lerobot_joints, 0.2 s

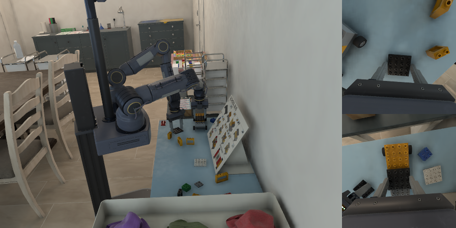R joints -11 88 33 54 -60 61 -12, 559 104 76, 2 7 -100, 92 -39 -1, 57. L joints -3 66 0 110 -78 16 3, 394 112 19, 2 -7 -100, -98 -22 0, 64. Torso joints 589. Base. Camera -108 -1428 883, 26 87 -42, 94 -32 -7
{"right_j1.pos": -11.5, "right_j2.pos": 88.0, "right_j3.pos": 32.6, "right_j4.pos": 53.9, "right_j5.pos": -59.7, "right_j6.pos": 60.6, "right_j7.pos": -12.1, "right_grip.pos": 52, "left_j1.pos": -3.0, "left_j2.pos": 65.9, "left_j3.pos": -0.1, "left_j4.pos": 110.5, "left_j5.pos": -78.2, "left_j6.pos": 16.4, "left_j7.pos": 3.1, "left_grip.pos": 58, "t1.pos": 588.9, "forward.pos": 0.0, "left.pos": 0.0, "turn_left.pos": 0.0}

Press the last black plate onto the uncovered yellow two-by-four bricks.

{"right_j1.pos": -11.5, "right_j2.pos": 88.2, "right_j3.pos": 32.5, "right_j4.pos": 53.6, "right_j5.pos": -59.7, "right_j6.pos": 60.4, "right_j7.pos": -12.3, "right_grip.pos": 42, "left_j1.pos": -2.9, "left_j2.pos": 65.9, "left_j3.pos": -0.1, "left_j4.pos": 110.4, "left_j5.pos": -78.1, "left_j6.pos": 16.5, "left_j7.pos": 3.0, "left_grip.pos": 42, "t1.pos": 588.9, "forward.pos": -0.1, "left.pos": -0.1, "turn_left.pos": 0.0}
